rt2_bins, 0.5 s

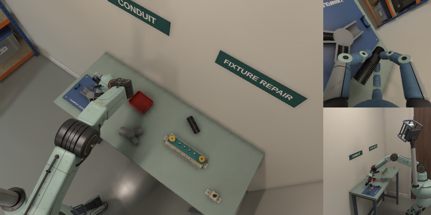R 421 582 89, -31 76 -57, 70 59 40, 24, tips 0 -22 146, 13 8 144, -20 11 146. Base. Camera 373 -82 1079, 24 34 -91, 87 -49 5

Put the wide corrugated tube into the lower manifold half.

0 117 143 126 127 128 140 239 128 128 128 128 128 128 128 128 128 128 128 128
